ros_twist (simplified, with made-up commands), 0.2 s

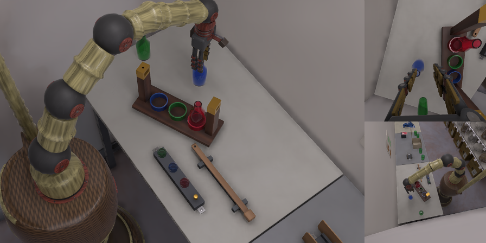R 638 278 190, -1 -1 -100, -76 -65 1, 49. Base. Camera 178 -769 1756, 17 46 -87, 95 -33 1

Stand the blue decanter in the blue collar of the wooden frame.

twist: {linear: {x: 0.042, y: 0.118, z: -0.052}, angular: {x: 0.00, y: 0.00, z: 0.00}}
gripper: {position: 0.049}
cmd_vel: {linear: {x: 0.000, y: 0.000}, angular: {z: 0.00}}
